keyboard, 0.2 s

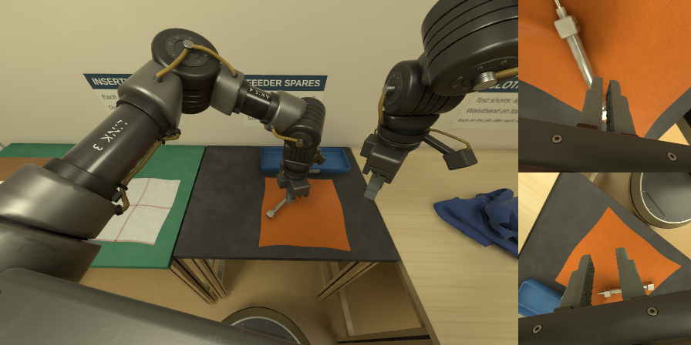R 244 327 251, 9 99 -9, -68 0 -74, 26. L 97 508 353, 0 100 0, 24 0 -97, 6. Camera 574, 0 74 67, 100 0 0

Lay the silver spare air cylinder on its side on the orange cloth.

L> a2 q2 z35
